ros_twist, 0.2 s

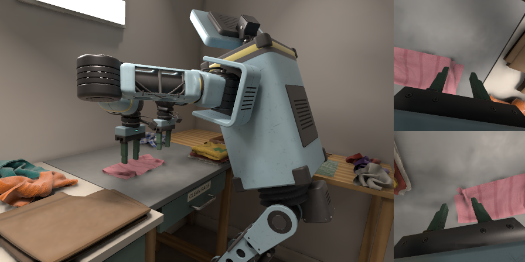R 412 88 901, -1 1 -100, -14 99 1, 55. L 368 311 901, 0 1 -100, -16 99 1, 50. Base. Camera -325 909 1192, 55 -81 -19, -82 -57 7

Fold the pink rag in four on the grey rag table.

right_twist: {linear: {x: -0.020, y: 0.030, z: -0.039}, angular: {x: 0.00, y: 0.00, z: 0.04}}
right_gripper: {position: 0.049}
left_twist: {linear: {x: 0.009, y: -0.059, z: -0.024}, angular: {x: 0.00, y: 0.00, z: 0.00}}
left_gripper: {position: 0.044}
cmd_vel: {linear: {x: 0.000, y: 0.000}, angular: {z: 0.00}}
